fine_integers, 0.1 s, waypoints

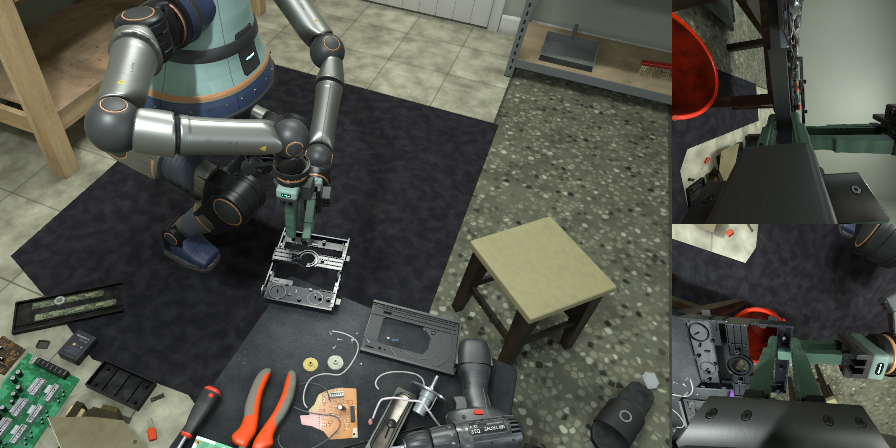R 416 -329 52, 0 1 -100, -19 98 1, 20. L 441 -317 14, 31 -94 -16, 3 -15 99, 20. Camera 766 -1006 865, -24 64 -73, 92 39 4
41608,-32880,5199,-3054,31256,108,1973,44148,-31675,1410,17139,2641,2517,2005

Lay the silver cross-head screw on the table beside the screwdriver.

41644,-32985,5000,-3158,31272,5,1573,44038,-31670,1398,17114,2585,2422,44
